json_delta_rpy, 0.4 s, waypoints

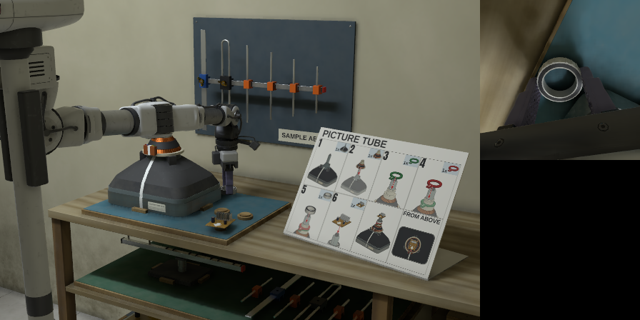R 954 41 38, 0 -1 -100, -67 -74 1, 49. Camera -603 -1188 632, 77 59 -25, 60 -80 0

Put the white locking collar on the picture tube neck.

{"arm": {"position": {"x": -3.0, "y": 2.1, "z": 90.3}, "rotation": {"roll": -0.2, "pitch": 0.3, "yaw": 22.7}, "grip": 0.35}}
